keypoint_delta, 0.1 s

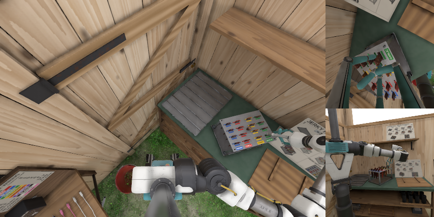R 689 879 212, -7 92 38, -72 21 -67, 45, tips 0 -20 200, -38 -22 122, -19 11 200. Base. Camera 1085, -1 91 42, 100 1 0

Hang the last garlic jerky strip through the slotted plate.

R501517499496501496503499502t500501499i500500500m502497500 B500500500
